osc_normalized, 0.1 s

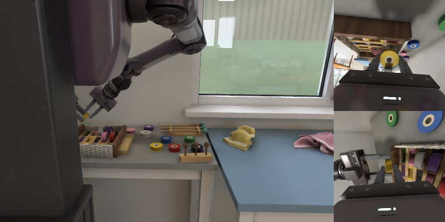R 509 111 125, 1 71 -70, -2 -70 -71, 24. L 510 137 108, -1 -71 -71, 100 -2 0, 50. Camera -468 -228 411, 96 0 -27, 0 -100 1

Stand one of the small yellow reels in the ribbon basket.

[0.002, 0.023, -0.025, 0.000, 0.000, 0.000, 0.32, 0.001, 0.003, -0.001, 0.000, 0.000, 0.000, 0.26]
